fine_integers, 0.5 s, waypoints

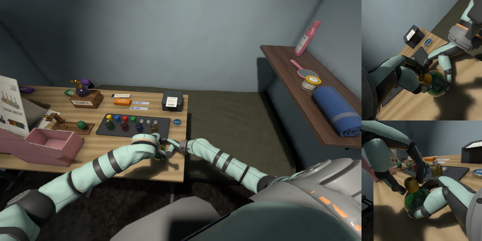R 417 -82 27, -4 88 -48, 100 3 -2, 62, tips 13 2 105, 18 76 105, 4 77 106. L 416 -78 75, 0 0 -100, -90 43 0, 27, tips 13 -19 104, 20 -59 105, 6 -59 105. Base. Head -24 48. Camera 88 -34 652, 57 -27 -77, -41 -91 2
41712,-8151,2749,-15435,-15788,-8930,6169,1340,191,10460,1835,7564,10542,360,7678,10588,41588,-7780,7499,16781,-26489,10,2745,1260,-1942,10429,2008,-5948,10525,552,-5947,10518,0,0,0,-4206,8372

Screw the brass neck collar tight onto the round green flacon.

41687,-8098,2676,-15500,-15872,-8878,4706,1500,2979,10165,1697,5687,10444,371,6763,10548,41588,-7780,7299,16817,-26524,-36,1737,1260,-2442,10429,2008,-5448,10525,551,-5447,10518,10,38,-1,-4183,8363
